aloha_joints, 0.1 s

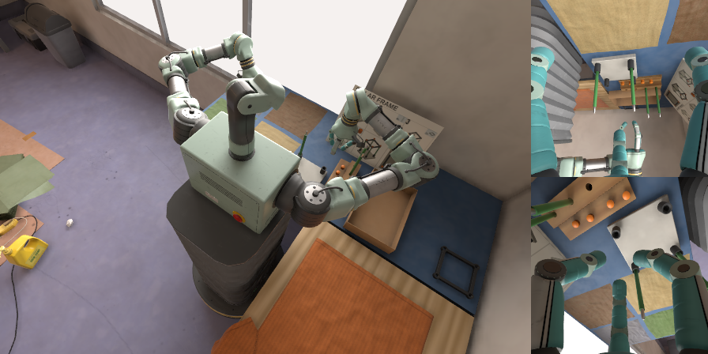R joints 87 38 -77 116 -132 127 91, 436 -157 1039, 0 -1 -100, -54 84 0, 36, tips 0 -26 147, 23 13 147, -23 13 147. L joints 72 58 -62 103 -101 104 31, 453 231 1041, -10 -54 -84, 93 26 -27, 142, tips 0 82 147, 71 -41 147, -71 -41 147. Torso joints 404. Base. Camera -314 -267 1875, 47 26 -85, 58 -81 7
[1.258, 1.020, -1.084, 1.796, -1.764, 1.808, 0.544, 1.00, 0.000, 0.082, 0.147, 0.071, -0.041, 0.147, -0.071, -0.041, 0.147, 1.526, 0.659, -1.341, 2.027, -2.303, 2.215, 1.582, 0.25, 0.000, -0.026, 0.147, 0.023, 0.013, 0.147, -0.023, 0.013, 0.147, 0.404, 0.000, 0.000, 0.000]

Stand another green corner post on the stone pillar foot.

[1.258, 1.020, -1.084, 1.796, -1.764, 1.808, 0.544, 1.00, 0.000, 0.082, 0.147, 0.071, -0.041, 0.147, -0.071, -0.041, 0.147, 1.555, 0.738, -1.385, 1.897, -2.294, 2.171, 1.401, 0.26, 0.000, -0.025, 0.146, 0.023, 0.013, 0.147, -0.023, 0.013, 0.147, 0.404, 0.000, 0.000, 0.000]
